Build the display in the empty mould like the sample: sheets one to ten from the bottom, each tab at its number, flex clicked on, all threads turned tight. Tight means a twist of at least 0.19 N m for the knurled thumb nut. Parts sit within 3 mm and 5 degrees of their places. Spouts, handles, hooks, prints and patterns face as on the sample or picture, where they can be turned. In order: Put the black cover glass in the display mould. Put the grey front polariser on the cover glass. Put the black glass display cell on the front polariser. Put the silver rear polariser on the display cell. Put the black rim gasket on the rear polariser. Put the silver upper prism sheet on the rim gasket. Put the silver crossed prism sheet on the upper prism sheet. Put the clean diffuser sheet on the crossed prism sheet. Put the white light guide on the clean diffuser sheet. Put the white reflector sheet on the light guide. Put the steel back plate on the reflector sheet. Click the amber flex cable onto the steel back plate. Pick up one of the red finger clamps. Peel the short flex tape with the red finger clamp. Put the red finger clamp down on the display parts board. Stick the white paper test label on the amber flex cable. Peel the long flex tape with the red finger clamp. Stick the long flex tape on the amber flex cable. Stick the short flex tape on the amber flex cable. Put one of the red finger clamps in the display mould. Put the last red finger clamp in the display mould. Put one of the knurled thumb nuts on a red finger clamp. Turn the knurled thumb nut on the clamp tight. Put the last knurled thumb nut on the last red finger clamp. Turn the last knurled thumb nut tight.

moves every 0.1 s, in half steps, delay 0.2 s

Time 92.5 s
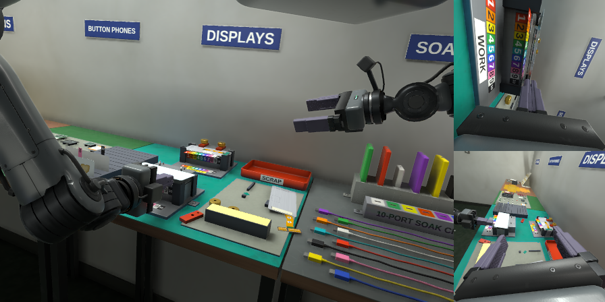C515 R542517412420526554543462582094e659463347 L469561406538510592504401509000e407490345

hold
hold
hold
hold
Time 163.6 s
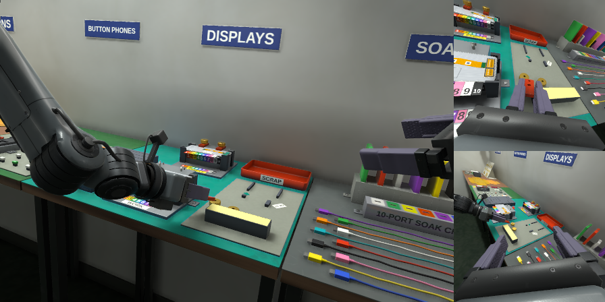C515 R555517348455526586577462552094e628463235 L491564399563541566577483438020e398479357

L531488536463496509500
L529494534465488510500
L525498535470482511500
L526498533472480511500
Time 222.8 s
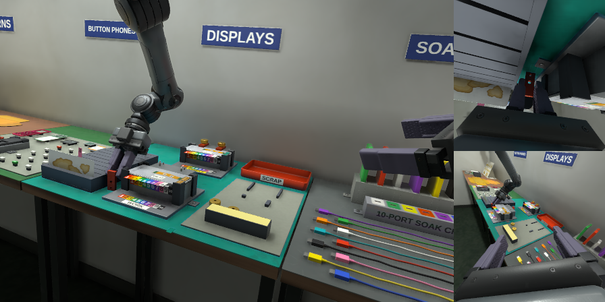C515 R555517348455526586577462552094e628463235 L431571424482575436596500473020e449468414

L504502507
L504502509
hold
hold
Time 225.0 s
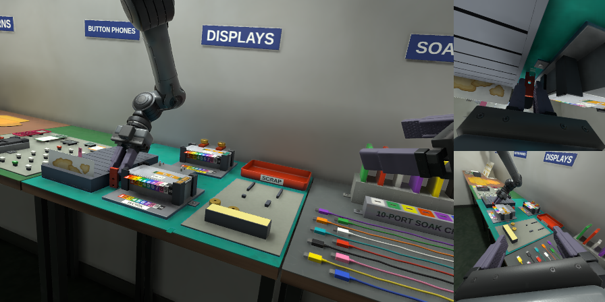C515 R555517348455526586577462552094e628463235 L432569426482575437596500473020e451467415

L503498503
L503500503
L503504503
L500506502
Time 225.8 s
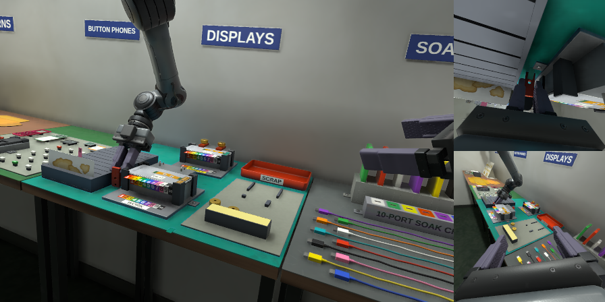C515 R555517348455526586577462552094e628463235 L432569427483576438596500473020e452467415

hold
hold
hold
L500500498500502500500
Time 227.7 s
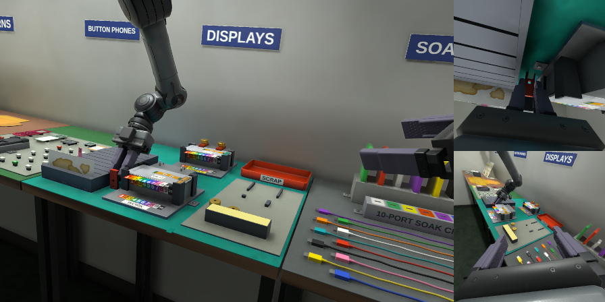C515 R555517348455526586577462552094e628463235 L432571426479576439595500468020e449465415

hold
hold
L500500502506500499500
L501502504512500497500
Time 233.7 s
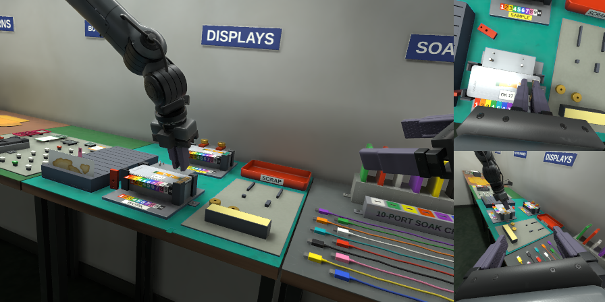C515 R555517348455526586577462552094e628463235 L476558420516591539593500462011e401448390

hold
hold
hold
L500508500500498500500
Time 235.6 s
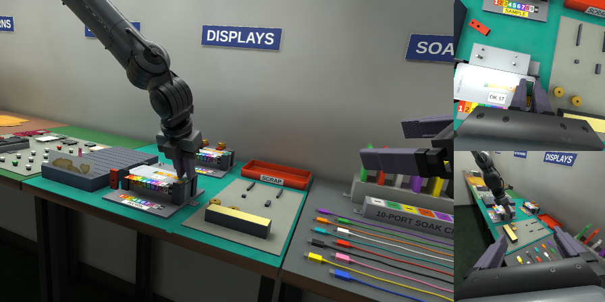C515 R555517348455526586577462552094e628463235 L478563419516590541593500464016e405451393

L499488494477500508500
L498494492472500511500
L496498493470500513500
L496498491470500513500
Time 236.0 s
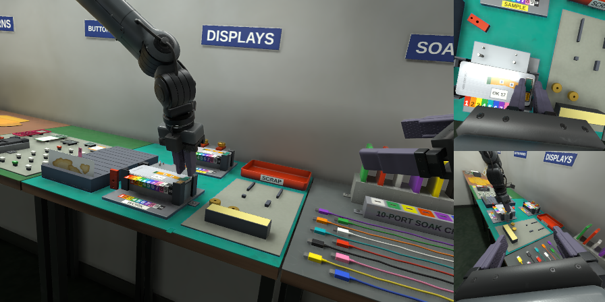C515 R555517348455526586577462552094e628463235 L478560418512595530593499464019e405449395

L496496491470500511500
L498496492472500511500
L499498494480500509500
L499498496487500505500
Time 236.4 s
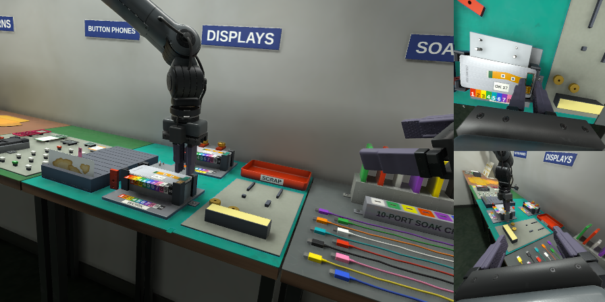C515 R555517348455526586577462552094e628463235 L477560416504600508593499464019e412448402

hold
L500500500
hold
hold
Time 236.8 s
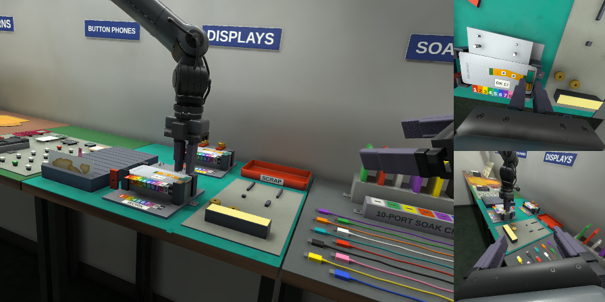C515 R555517348455526586577462552094e628463235 L477559415500600500593500464019e416448405

hold
L499508506500500500480
L499516515
L501518514
L500518508
L499518504
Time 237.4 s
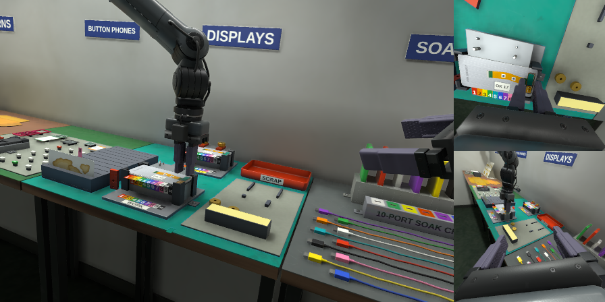C515 R555517348455526586577462552094e628463235 L477561416500600500593500464019e417449406

L500516502
L500510500
hold
hold
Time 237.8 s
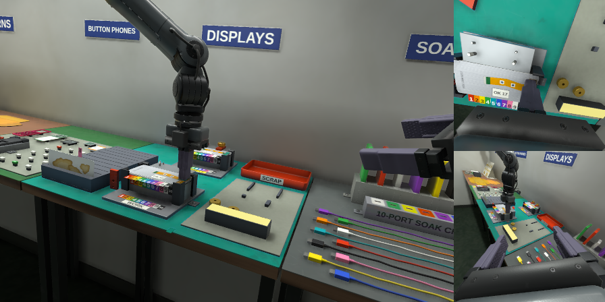C515 R555517348455526586577462552094e628463235 L477565418500600500593500464000e419450406

L500484484500500500520
L499466461
L496472431
L494492405
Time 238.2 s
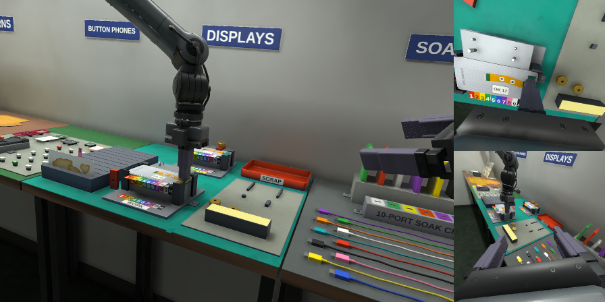C515 R555517348455526586577462552094e628463235 L477562416500600500593499464000e418450406

L495512392500502500500
L495526394
L493544403500502502500e502534493
L495558413e512542497
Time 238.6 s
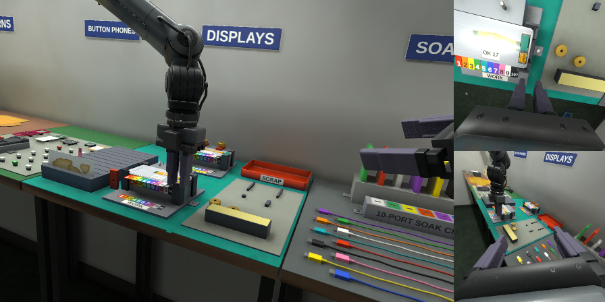C515 R555517348455526586577462552094e628463235 L476562395500600500593500463020e413451402

L498552431500502500500e511540493
L498538449e504530491
L498520474e503516495
hold
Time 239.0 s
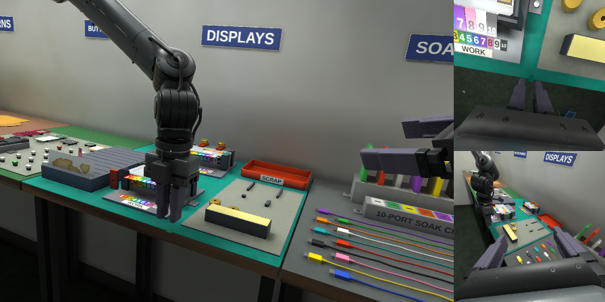C515 R555517348455526586577462552094e628463235 L475572379500600500593500462020e415460400

L500500502
hold
hold
L500510500
L498522500
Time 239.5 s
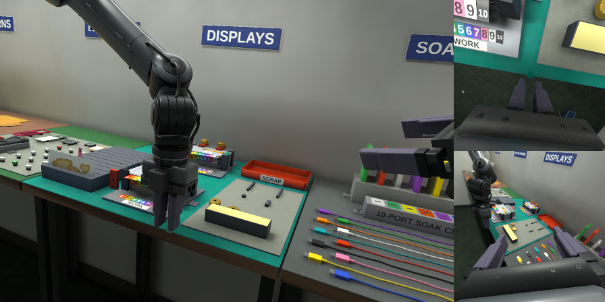C515 R555517348455526586577462552094e628463235 L475574375500600500592500462020e415462399

L500524500
L500518500
L500512502
L500506502
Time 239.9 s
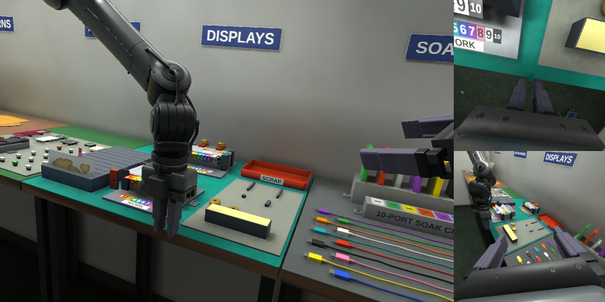C515 R555517348455526586577462552094e628463235 L475578375500600500592500462020e416464399

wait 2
L501502504
L501502504500500500497
hold
L501502504500500500496
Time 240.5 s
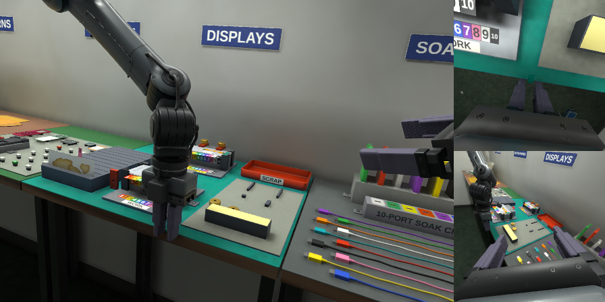C515 R555517348455526586577462552094e628463235 L475580376500600500592500462020e416464399

hold
L503500503502500500497
hold
L503500503500500500497
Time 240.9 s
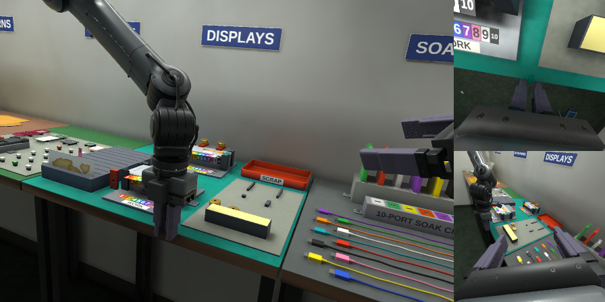C515 R555517348455526586577462552094e628463235 L474580376500600500592500462013e416464399

hold
hold
L503500503501500498500
hold
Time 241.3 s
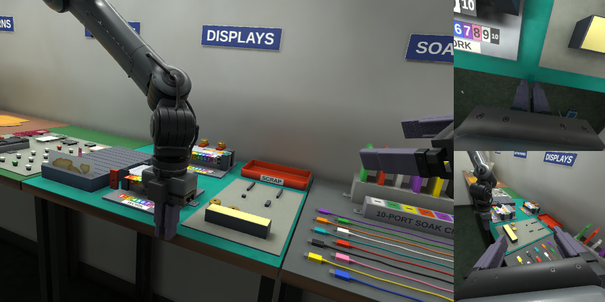C515 R555517348455526586577462552094e628463235 L474580376499600500592500462011e417464399

hold
L502492501
L500484500500502500500
L499476504500514500500
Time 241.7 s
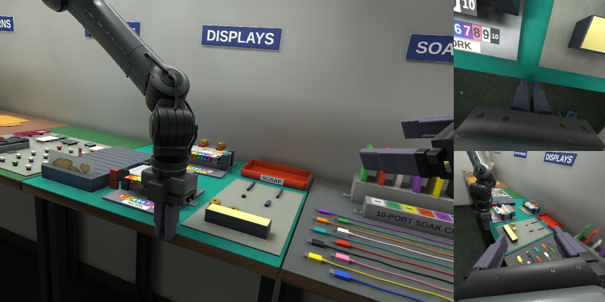C515 R555517348455526586577462552094e628463235 L474580376500600500592500462011e416464399

L500472508500528502500
L501474512499542502500
L503476514497554503500
L500478516497558503500e501490506
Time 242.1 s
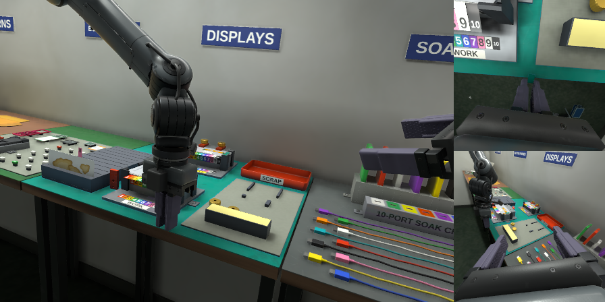C515 R555517348455526586577462552094e628463235 L475574377499600500586500448011e415462400

L500478516499556502500
L500478516499556502500
L502480518497556503500
L501482520497556505500
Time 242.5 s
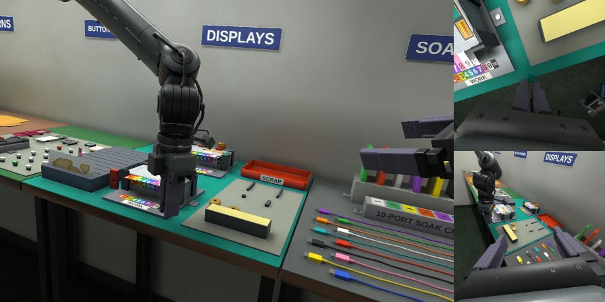C515 R555517348455526586577462552094e628463235 L475569381497600499556501417011e416459401

L501482520499556504500
L499482523500556502500
L500482525500556502500
L498484525501556504500e512480514
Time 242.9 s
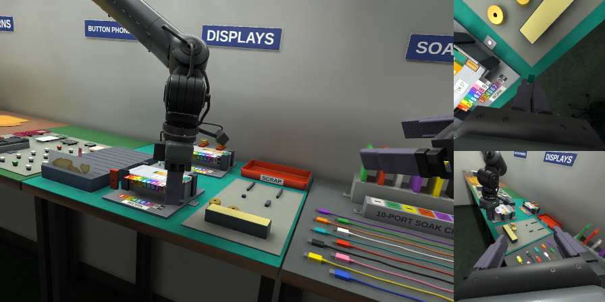C515 R555517348455526586577462552094e628463235 L475565385494600500515500401011e418455405

L500486525501556504500e516480515
L500486525501556504500e501490504
L500486525501556504500e493500496
L500488525501556504500
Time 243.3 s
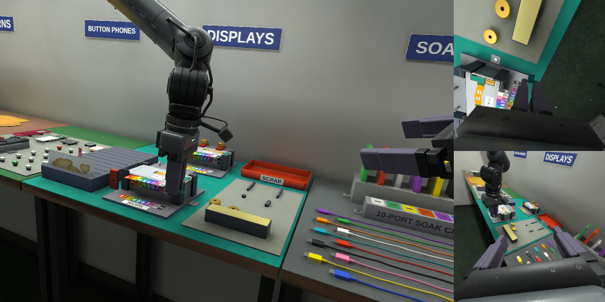C515 R555517348455526586577462552094e628463235 L475562390493600503477501403011e420451407

L501488529501556504500
L501490531501556504500
L501494531502556501500
L501496531504556501500
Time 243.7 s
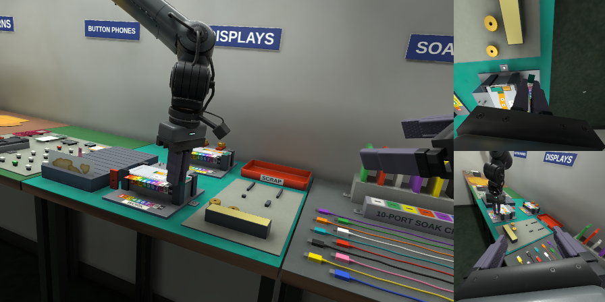C515 R555517348455526586577462552094e628463235 L475559397492599507434500425011e419450407

L501498529502554501500
L503500522502542500500e500484500
L502500516502528500500e508476508
L506502509502522500500e524466523
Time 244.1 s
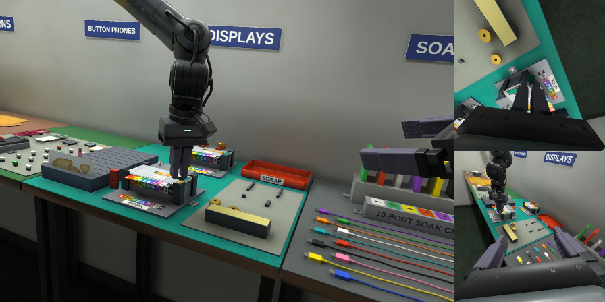C515 R555517348455526586577462552094e628463235 L475558402495599512411501454011e418447406

L508502506500520500500e560438545
L500498510500514502500e564436542
L498496511502508501500e538464520
L499500502500506502500
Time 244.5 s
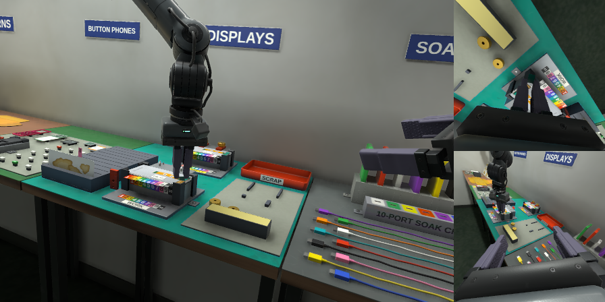C515 R555517348455526586577462552094e628463235 L476558405497599514404501473011e424438412

hold
hold
L500500500
hold
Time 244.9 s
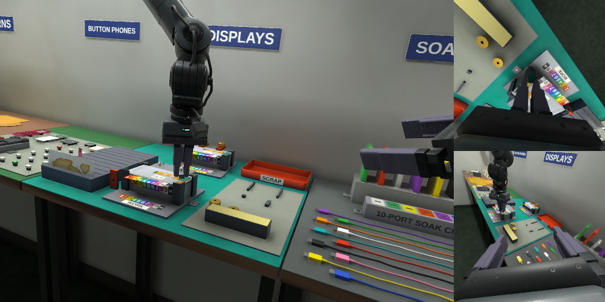C515 R555517348455526586577462552094e628463235 L476558406497599515403500477011e430434415

hold
L500500500500482500500e486516495
L500500502500464500500e478534487
L499500502500446500500e471548480
L497500503500428500500e472556478
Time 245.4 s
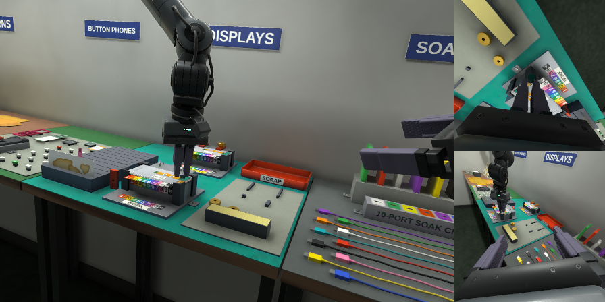C515 R555517348455526586577462552094e628463235 L476558406495599514405500467011e429435414

L495500503500414502500
L497500503500404502500
L501500504502400500500
L500500502502400500500
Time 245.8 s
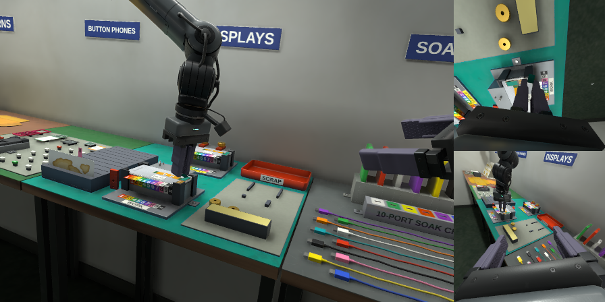C515 R555517348455526586577462552094e628463235 L475558407488599509439499421011e424445411

L498500500500402502500
L500500502500402502500
L500500502500400500500
L500500502500400500500e486502491
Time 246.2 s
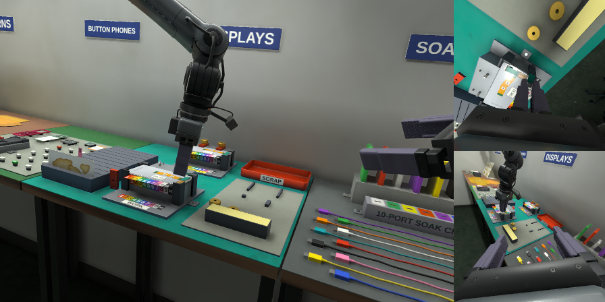C515 R555517348455526586577462552094e628463235 L475558407484599498510500401011e426448411

L500500502500402500500
L505500503500402500500
L503500503498400500500
L503500505500400500500
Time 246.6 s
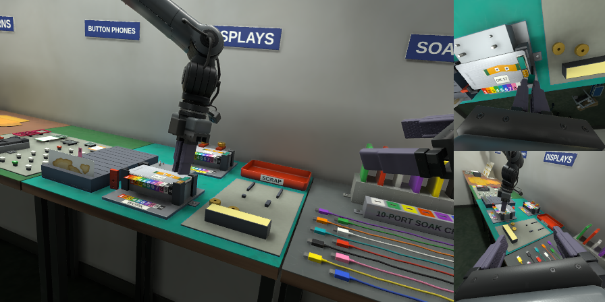C515 R555517348455526586577462552094e628463235 L476558408489599489569500428011e423449409

L503500505500402500500
L505502503500402500500e472500478
L503500505500400500500
L504500507500400500500
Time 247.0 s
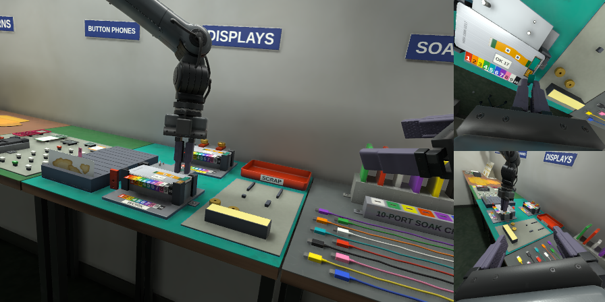C515 R555517348455526586577462552094e628463235 L477558409501599483600500505011e416451404

L504500507500402500500
L504500509500402500500
L502502510500400498500
L502504510500400498500e478498478
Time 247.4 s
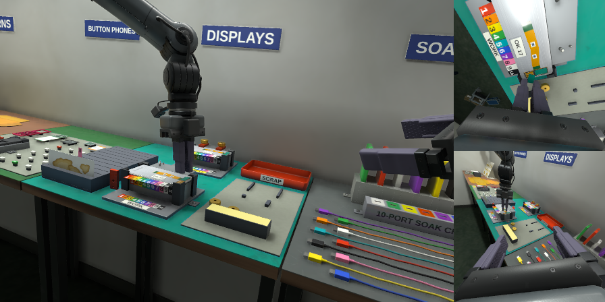C515 R555517348455526586577462552094e628463235 L477558410512599489569500573011e410451399

L502506508500402500500
L501506512500402500500
L500506510500400498500
L498504509500402500500
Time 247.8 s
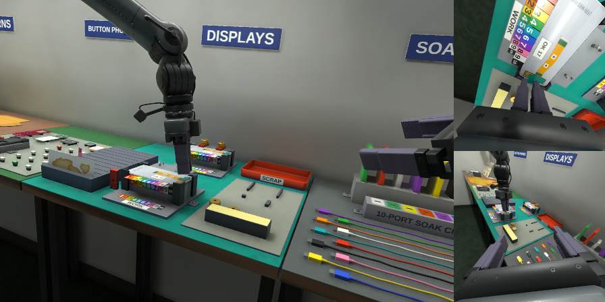C515 R555517348455526586577462552094e628463235 L478559413517599500499500600011e405452394

L498504509500406500500e504508501
L500506508500414500500e508510506
L498506507502426500500e510512506
L497506505502438500500
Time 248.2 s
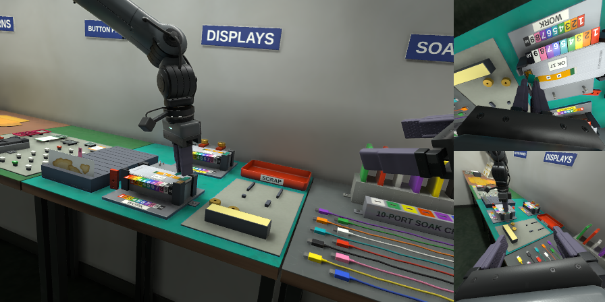C515 R555517348455526586577462552094e628463235 L478560415513598512433500574011e404454392

L499504502500454500500
L499504502500470500500
L499504502500486500500
L500502500500496500500
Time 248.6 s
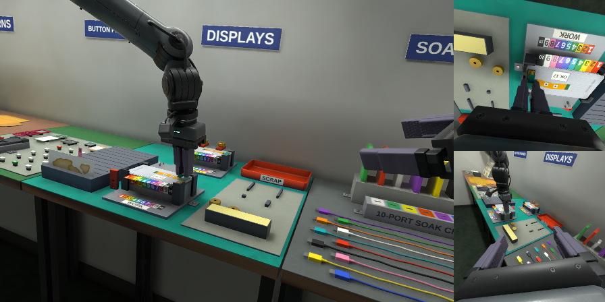C515 R555517348455526586577462552094e628463235 L477561416507598517408500540011e406456393

hold
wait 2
L500506500
L500512500
L500512500500498500500
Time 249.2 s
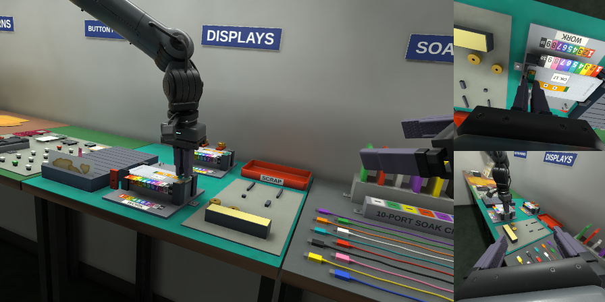C515 R555517348455526586577462552094e628463235 L477561416506598517407500536011e407457394

L500510500
hold
hold
L500500500
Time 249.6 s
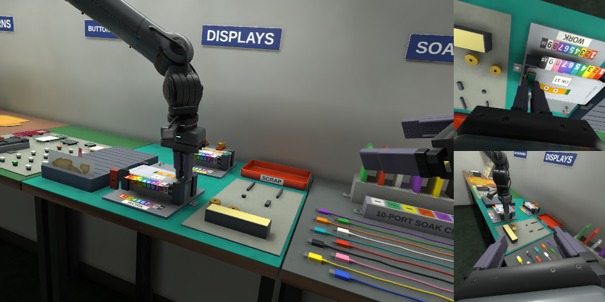C515 R555517348455526586577462552094e628463235 L477563416506598517406500535011e407458394

hold
L500500500500500500505
hold
hold
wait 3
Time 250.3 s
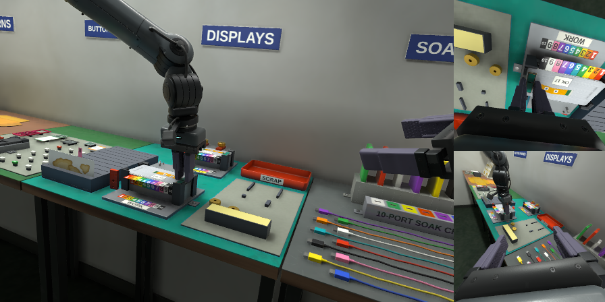C515 R555517348455526586577462552094e628463235 L477564416506598517406500535016e407458394

L500498500
L500490498496500501500
L500482498494500501500
L500484498487500505500
L497488495479500507500
L497490497481500507500
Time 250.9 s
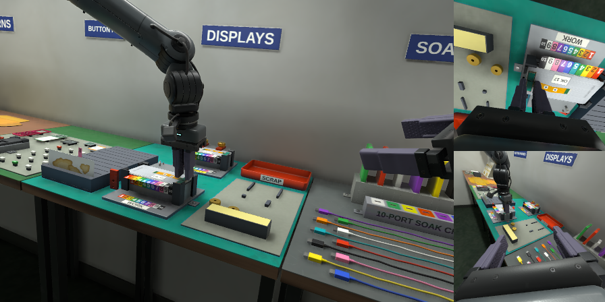C515 R555517348455526586577462552094e628463235 L477562415506599515406500535016e408457394

L497494497485500508500
L498498499491500504500
hold
hold
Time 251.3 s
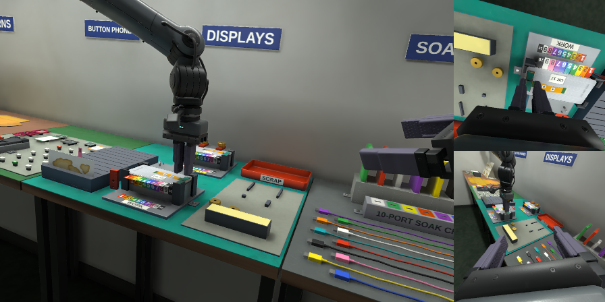C515 R555517348455526586577462552094e628463235 L476560415500600501406500535016e412457398

hold
hold
L496508493500500500484
L490514486
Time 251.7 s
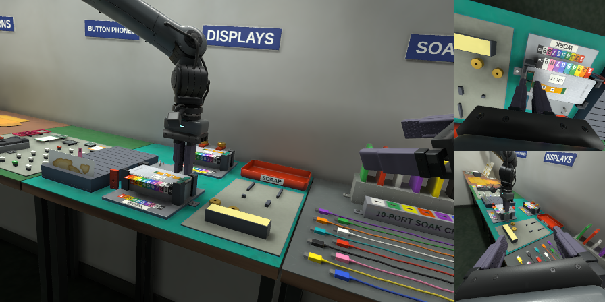C515 R555517348455526586577462552094e628463235 L476560415500600500406500535016e412458399

L490516486
L494516493
L497518497
L500516498
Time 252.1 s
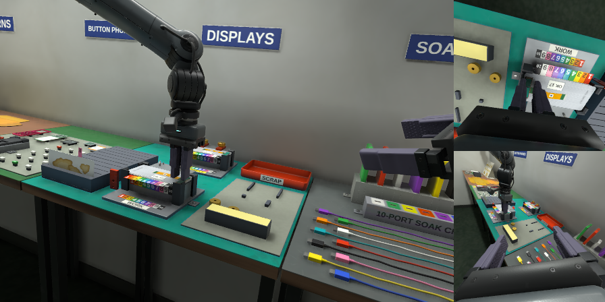C515 R555517348455526586577462552094e628463235 L475563412500600500406500535015e411458398

L500510500
hold
hold
L497482505500496500534e499486504
L495462514500490500500
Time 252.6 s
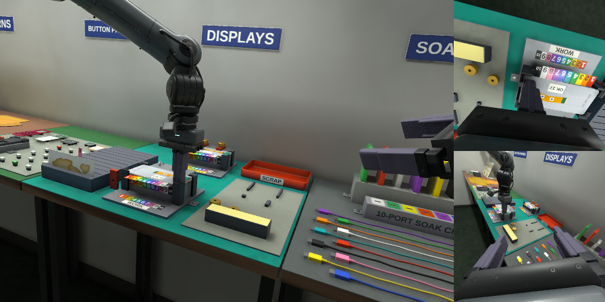C515 R555517348455526586577462552094e628463235 L475565412500600500407500535000e411459397

L488464534500480500500
L480480546500470500500
L480490552500466500500
L480494552500466500500
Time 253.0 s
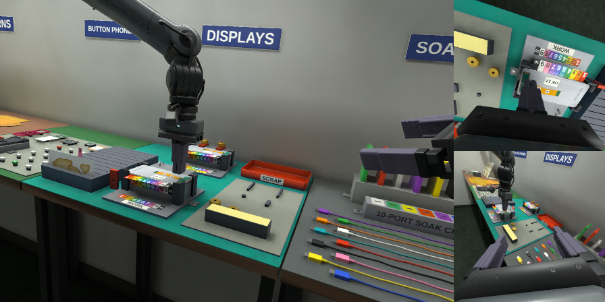C515 R555517348455526586577462552094e628463235 L473559416500600500404500528007e410456397

L480498552500466500500
L478500553500466502500
L480500554500466502500
L480500554500466500500
